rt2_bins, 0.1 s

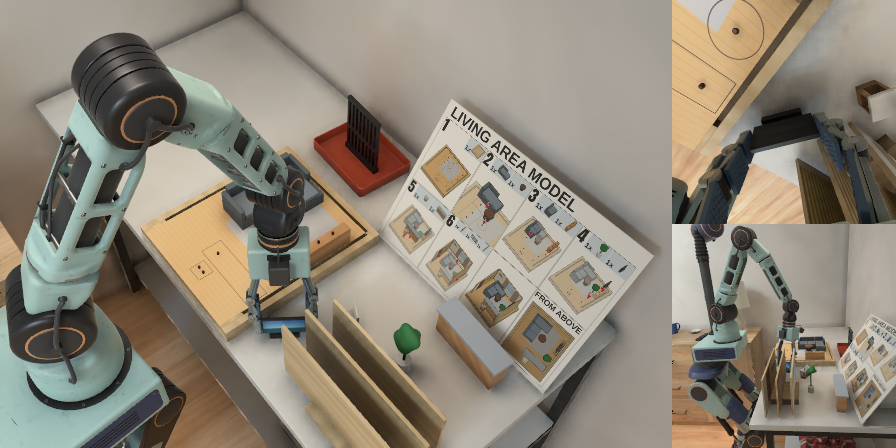R 330 -102 46, -15 -17 -98, 75 -66 0, 73. Base. Camera -66 -618 1143, 43 43 -79, 72 -70 1

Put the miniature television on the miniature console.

0 129 129 136 128 128 117 139 128 128 128
